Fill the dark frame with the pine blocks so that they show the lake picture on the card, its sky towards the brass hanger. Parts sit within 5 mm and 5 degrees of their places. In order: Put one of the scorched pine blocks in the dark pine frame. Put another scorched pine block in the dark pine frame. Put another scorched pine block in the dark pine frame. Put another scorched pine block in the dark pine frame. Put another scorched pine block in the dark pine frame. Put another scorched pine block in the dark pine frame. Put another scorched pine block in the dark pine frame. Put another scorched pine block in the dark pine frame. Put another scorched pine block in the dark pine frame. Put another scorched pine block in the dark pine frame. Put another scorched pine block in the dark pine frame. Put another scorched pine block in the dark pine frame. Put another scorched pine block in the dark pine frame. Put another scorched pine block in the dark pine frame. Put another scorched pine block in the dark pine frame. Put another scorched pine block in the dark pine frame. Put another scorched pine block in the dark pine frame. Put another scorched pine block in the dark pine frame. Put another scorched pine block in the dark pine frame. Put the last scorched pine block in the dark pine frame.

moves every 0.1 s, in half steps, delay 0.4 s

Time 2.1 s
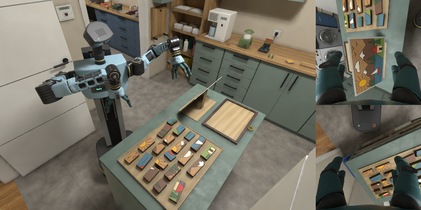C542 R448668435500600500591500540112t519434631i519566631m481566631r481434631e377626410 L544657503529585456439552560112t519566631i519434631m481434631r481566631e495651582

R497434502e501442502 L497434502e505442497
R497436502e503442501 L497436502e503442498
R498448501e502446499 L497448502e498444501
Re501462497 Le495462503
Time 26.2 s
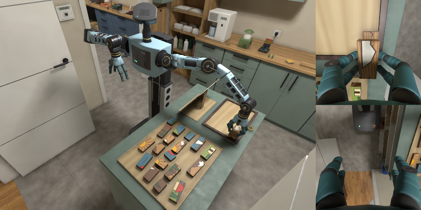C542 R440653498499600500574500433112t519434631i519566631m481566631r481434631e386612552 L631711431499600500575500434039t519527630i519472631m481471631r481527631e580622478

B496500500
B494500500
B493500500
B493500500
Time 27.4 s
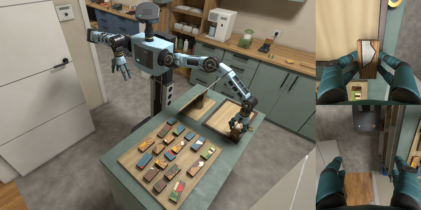C542 R443654502500600500574500433112t519434631i519566631m481566631r481434631e391612557 L634711435500600500575500434039t519527630i519472631m481471631r481527631e584622483

B489500500
L500496504 B489500500
B488500500
B488500500
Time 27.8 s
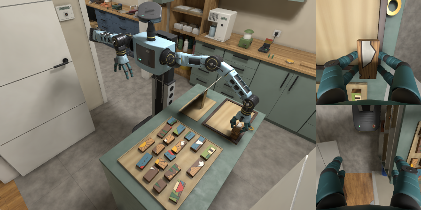C542 R446654505500600500574500433112t519434631i519566631m481566631r481434631e394612560 L637711438500600500575500434039t519527630i519472631m481471631r481527631e587622486

B489500500
B489500500
B489500500
B489500500
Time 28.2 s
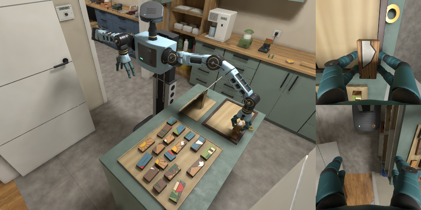C542 R449654508500600500574500433112t519434631i519566631m481566631r481434631e397612564 L640711441500600500575500434039t519527630i519472631m481471631r481527631e590622489

B490500500
B491500500
B492500500
B492501500
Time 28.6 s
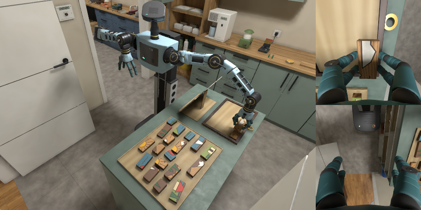C542 R452654512500600500574500433112t519434631i519566631m481566631r481434631e400612567 L643711445500600500575500434039t519527630i519472631m481471631r481527631e593622493

B493501500
B494500500
B494500500
B495500500
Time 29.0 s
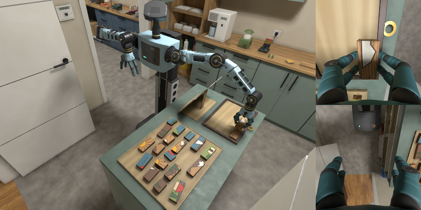C542 R454654515500600500574500433112t519434631i519566631m481566631r481434631e402612570 L645711448500600500575500434039t519527630i519472631m481471631r481527631e596622496

B496500500
hold
B499500500
hold
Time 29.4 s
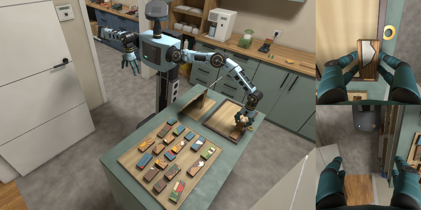C542 R456654516500600500574500433112t519434631i519566631m481566631r481434631e404612572 L647711449500600500575500434039t519527630i519472631m481471631r481527631e598622498

Lt500492499i500516496m500516496r500487497
hold
hold
hold
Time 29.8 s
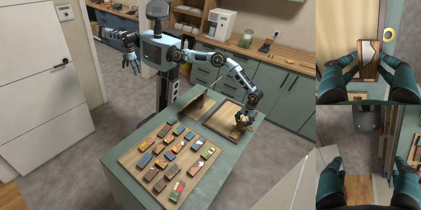C542 R457654517500600500574500433112t519434631i519566631m481566631r481434631e405612572 L648711450500600500575500434039t519527630i519472631m481471631r481527631e599622498

hold
hold
hold
hold
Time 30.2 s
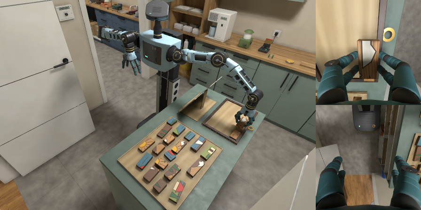C542 R457654517500600500574500433112t519434631i519566631m481566631r481434631e405612572 L648711450500600500575500434039t519528631i519472631m481472631r481527631e599622498

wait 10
L504522511
L510542517
L510552517
L506546510
L503538505
L499532503
L501524497
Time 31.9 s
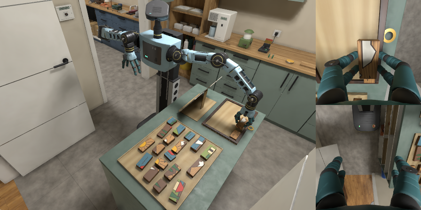C542 R457654517500600500574500433112t519434631i519566631m481566631r481434631e405612572 L648714451500600500575500434039t519528631i519472631m481472631r481527631e599624498

L500516491
L500508491
hold
hold
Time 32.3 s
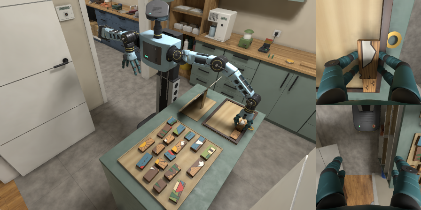C542 R457654517500600500574500433112t519434631i519566631m481566631r481434631e405612572 L649721452500600500575500434039t519528631i519472631m481472631r481527631e599629496

hold
hold
L497500502t500496499i500508498m500508498r500493499
Lt500501500i500501500m500501500r500501500
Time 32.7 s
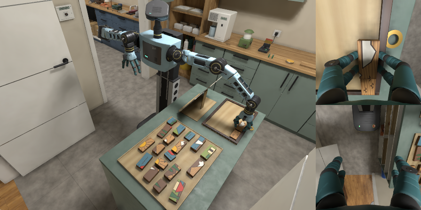C542 R457654518500600500574500433112t519434631i519566631m481566631r481434631e405612572 L650723451500600500575500434039t519527631i519472631m481472631r481527631e598632495

L497496502t500502500i500498500m500498500r500502500
L497492504t500504500i500496500m500496500r500504500
L499480503
L497466504i500498500
L483454503r500502500
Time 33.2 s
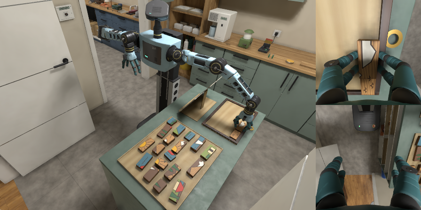C542 R457654517500600500574500433112t519434631i519566631m481566631r481434631e405612572 L649723451500600500575500434042t519529631i519471631m481471631r481528631e598632495

L460448497
L421456487
L383468476
L353482467499502503500
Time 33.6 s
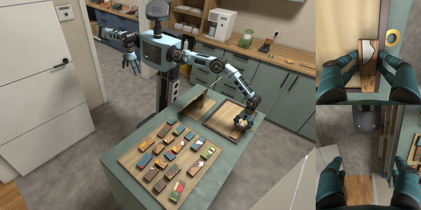C542 R457654517500600500574500433112t519434631i519566631m481566631r481434631e405612572 L649720450500600500575500434048t519532631i519468631m481468631r481531631e598630496

L338490464
L331496464499504503500
L329498465
L327498466501504502500
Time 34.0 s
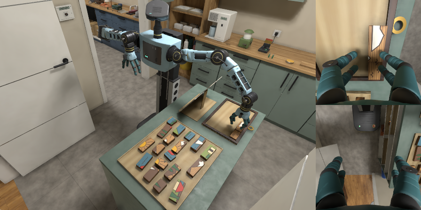C542 R457654517500600500574500433112t519434631i519566631m481566631r481434631e405612572 L638714448501600500575499434048t519532631i519468631m481467631r481532631e598619498

L327498466501504502500
L329498465499504503500e464488468
L330500466499504503500
L332500466499504503500
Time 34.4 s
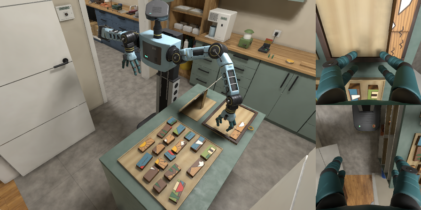C542 R457654517500600500574500433112t519434631i519566631m481566631r481434631e405612572 L612713442501600500574499433048t519532631i519468631m481467631r481532631e592609497

L332500466499504503500
L332500466499504503500
L330498466499504503500
L332498466
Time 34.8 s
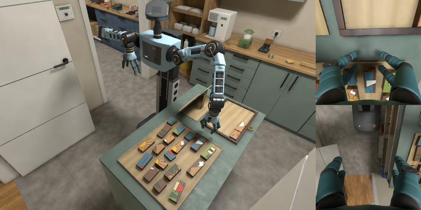C542 R457654517500600500574500433112t519434631i519566631m481566631r481434631e405612572 L586713436501600500572499431048t519532631i519468631m481467631r481532631e586605492

L332498466499502503500
L339498466499502503500
L347498468499502503500
L369498475
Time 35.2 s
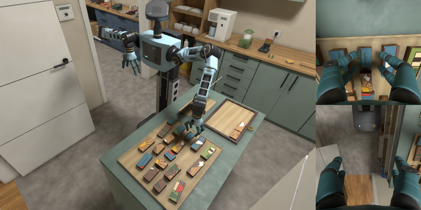C542 R457654517500600500574500433112t519434631i519566631m481566631r481434631e405612572 L559713430501600500571499429048t519532631i519468631m481467631r481532631e578606485

L396498482
L435498490
L468498495
hold
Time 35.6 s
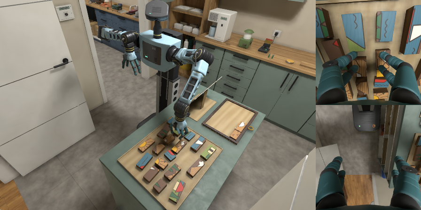C542 R457654517500600500574500433112t519434631i519566631m481566631r481434631e405612572 L535713424501600500570499428048t519532631i519468631m481467631r481532631e567609476

hold
hold
hold
L493510495t500501500i500499500r500501500
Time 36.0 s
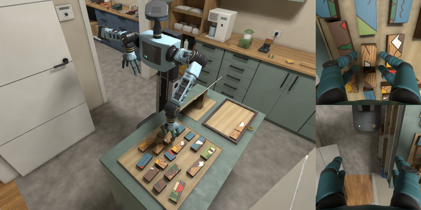C542 R457654517500600500574500433112t519434631i519566631m481566631r481434631e405612572 L524713422500600500570500428048t519532631i519468631m481467631r481532631e558611473

L489522488
L489536488500498500500
L493542492
L497540499
L501532502
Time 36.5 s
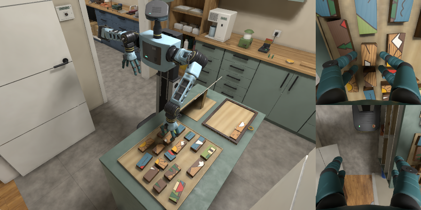C542 R457654517500600500574500433112t519434631i519566631m481566631r481434631e405612572 L524714422500600500570500428048t519532631i519468631m481467631r481532631e558612472

hold
L500508504
hold
hold
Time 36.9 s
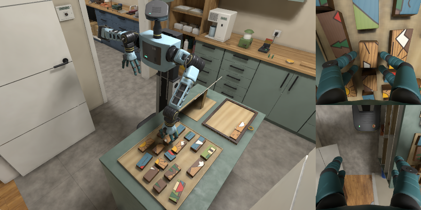C542 R457654517500600500574500433112t519434631i519566631m481566631r481434631e405612572 L522720420500600501570500429049t519533631i519467631m481467631r481533631e554616470

hold
L501500502t500495500i500505500m500505500r500495500
hold
Lt500495500i500505500m500505500r500495500
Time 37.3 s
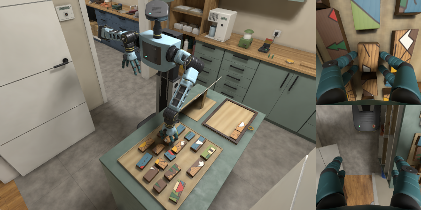C542 R457654517500600500574500433112t519434631i519566631m481566631r481434631e405612572 L522723420500600500570500429049t519533631i519467631m481467631r481533631e554617469

L499496503t500495500i500505500m500505500r500495500
L500492504t500498500i500503500m500503500r500497500
L500484504t500495499i500509498m500509498r500491498
L502462503t500491497i500515496m500515496r500486496
L509438504t500490497i500516496m500516496r500485496
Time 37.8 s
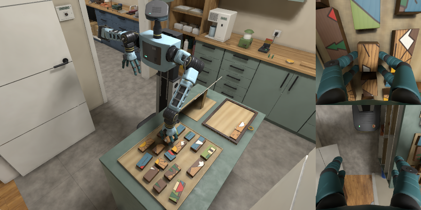C542 R457654517500600500574500433112t519434631i519566631m481566631r481434631e405612572 L522723420500600500570500429042t519529631i519471631m481471631r481529631e554618469

L551428506t500491498
L598430507499500498500
L644450511
L668472514
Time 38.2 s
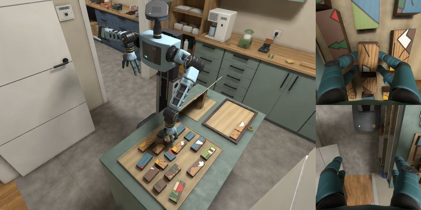C542 R457654517500600500574500433112t519434631i519566631m481566631r481434631e405612572 L522720420500600500570500429039t519527631i519472631m481472631r481528631e554616470

L680490523502498499500
L682498531e582494553
L680502544e566486553
L679500554501498497500
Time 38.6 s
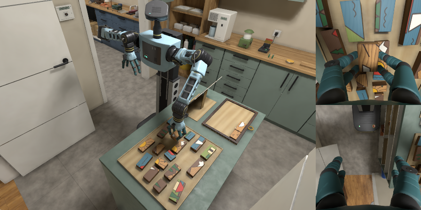C542 R457654517500600500574500433112t519434631i519566631m481566631r481434631e405612572 L537710420500600499570500429039t519527631i519472631m481472631r481528631e565611475

L678500561
L679498567501496497500
L680498572
L677498575501496497500
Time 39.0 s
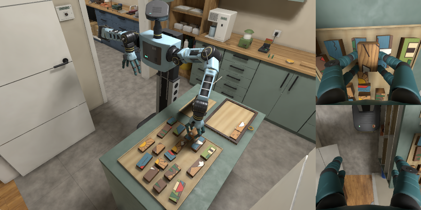C542 R457654517500600500574500433112t519434631i519566631m481566631r481434631e405612572 L565709424499600499571500429039t519527631i519472631m481472631r481528631e580609484

L675498579
L672498583
L673498584501498497500
L673500584
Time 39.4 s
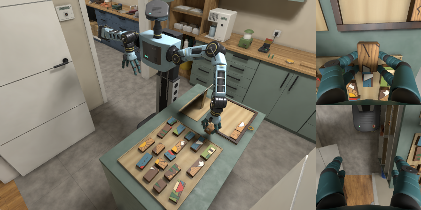C542 R457654517500600500574500433112t519434631i519566631m481566631r481434631e405612572 L592710434499600499572500430039t519527631i519472631m481472631r481528631e587606493

L670502584502496499500
L670506584
L665510582
L658514579501498497500
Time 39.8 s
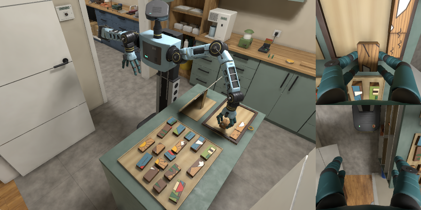C542 R457654517500600500574500433112t519434631i519566631m481566631r481434631e405612572 L619710446499600499573500431039t519527631i519472631m481472631r481528631e593607500

L634516567
L604514552
L565508530
hold
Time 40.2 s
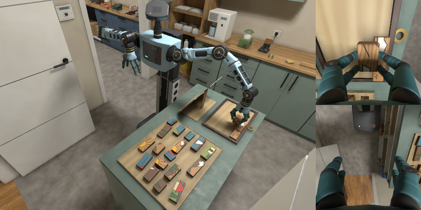C542 R457654517500600500574500433112t519434631i519566631m481566631r481434631e405612572 L645711458498600500574501433039t519527631i519472631m481472631r481528631e600614505

hold
hold
hold
L499498503499500498500
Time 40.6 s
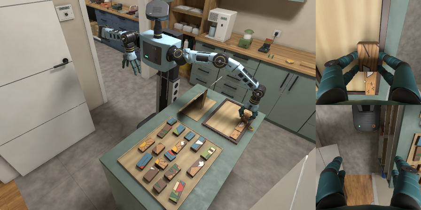C542 R457654517500600500574500433112t519434631i519566631m481566631r481434631e405612572 L661714466499600500574501433039t519527631i519472631m481472631r481528631e603626505

hold
hold
hold
L500518504
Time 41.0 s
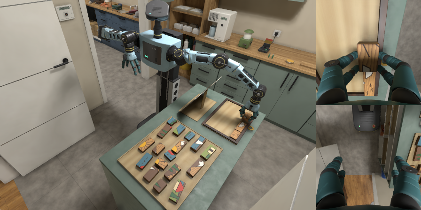C542 R457654517500600500574500433112t519434631i519566631m481566631r481434631e405612572 L662714466500600500574501433039t519527631i519472631m481472631r481528631e603628505

L500536504499498503500
L499546503
L497540499e503546498
L497528495e503536501
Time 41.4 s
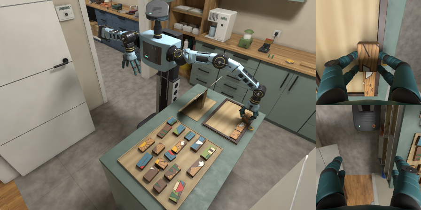C542 R457654517500600500574500433112t519434631i519566631m481566631r481434631e405612572 L662714466500600500574500433039t519527631i519472631m481472631r481528631e603627505

L498516492e503532501
L498506492e500522500
hold
hold
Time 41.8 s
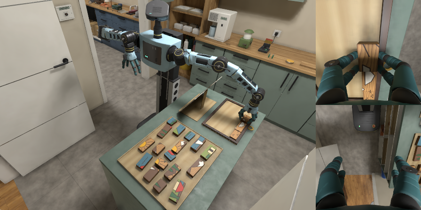C542 R457654517500600500574500433112t519434631i519566631m481566631r481434631e405612572 L662721466498600500575501434039t519527631i519472631m481472631r481528631e603633504

L499498503
hold
hold
hold
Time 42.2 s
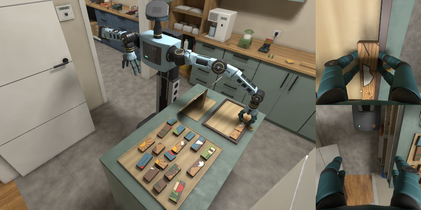C542 R457654517500600500574500433112t519434631i519566631m481566631r481434631e405612572 L662722465499600500575501434039t519527631i519472631m481472631r481527631e604637504

Lt500494499i500512498m500511498r500490498
L497496504t500498499i500504499m500504499r500496499
L497494504t500501500i500499500m500499500r500501500
L497490504t500503500i500497500m500497500r500503500
L498478505t500503500i500497500m500497500r500503500e505486509
L495466503e505474513
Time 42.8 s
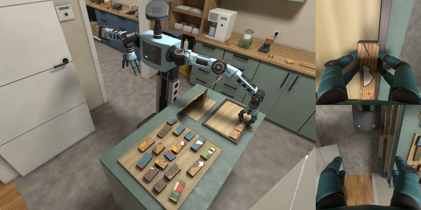C542 R457654517500600500574500433112t519434631i519566631m481566631r481434631e405612572 L662722465499600500575501433039t519527631i519472631m481472631r481528631e604638504

L477456499r500502500
L453454490t500501500
L409462473
L369474458
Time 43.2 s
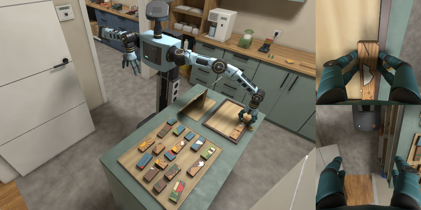C542 R457654517500600500574500433112t519434631i519566631m481566631r481434631e405612572 L662721465499600500575501433045t519530631i519469631m481469631r481530631e604636505

L338486448
L325494444498502501500
L320498445
L318498446e468454475
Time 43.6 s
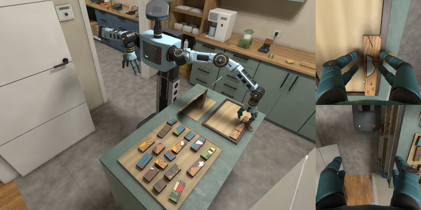C542 R457654517500600500574500433112t519434631i519566631m481566631r481434631e405612572 L657715463499600500575500434047t519532630i519468631m481468631r481532631e604626508

L318500446e466468468
L320498445e466478464
L319500447e464486456
L319500450e464494451
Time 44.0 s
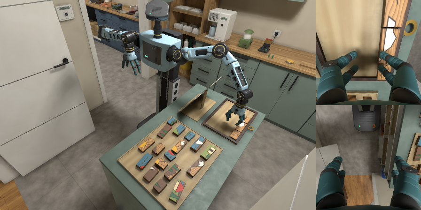C542 R457654517500600500574500433112t519434631i519566631m481566631r481434631e405612572 L632713454500600500575499433047t519532630i519468631m481468631r481532631e600612507

L317500455501500502500e465502449
L319500459
L318498464
L318500469499502503500
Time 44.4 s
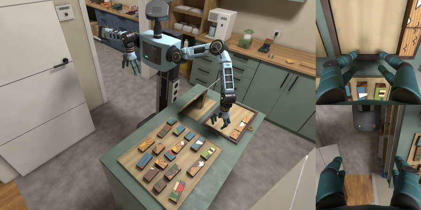C542 R457654517500600500574500433112t519434631i519566631m481566631r481434631e405612572 L604713445500600499574499433047t519532630i519468631m481468631r481532631e594606501

L316498474
L316498479
L315498484498500501500
L317498488e445556434
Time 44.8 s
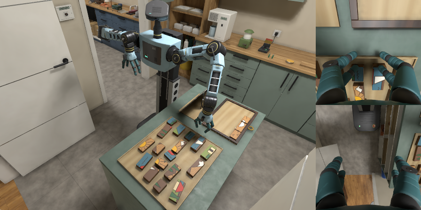C542 R457654517500600500574500433112t519434631i519566631m481566631r481434631e405612572 L576713438501600500574500433047t519532630i519468631m481468631r481532631e588607493

L321496492e417530434
L328498500e388498439
L350500506e386486451
L378502511
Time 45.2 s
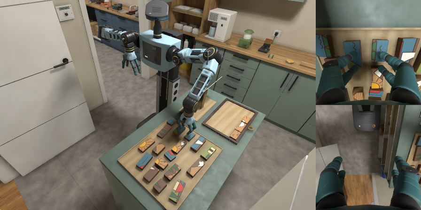C542 R457654517500600500574500433112t519434631i519566631m481566631r481434631e405612572 L547713434501600500573500432048t519532630i519468631m481468631r481532631e582613484

L423500509
hold
hold
hold
